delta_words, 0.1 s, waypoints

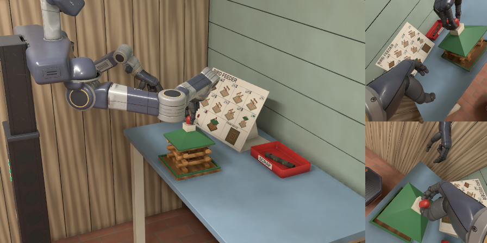R 35 806 1865, 0 100 -1, -48 1 88, 19, tips 14 29 124, 24 62 125, 6 64 125, -10 40 59, -21 40 54. L -136 795 2056, 0 100 0, -100 0 -6, 60, tips 15 -9 124, 24 -84 126, 6 -85 126, -10 -40 66, -21 -39 59. Base. Camera 1021, 0 40 92, 100 -1 0

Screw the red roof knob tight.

R up 1 cw 24 close 14t504524492i498488496m499486495r500501498l500500499 L right 0 open 1t500501500i500500500m500499500r500500500l500500500 B500500500
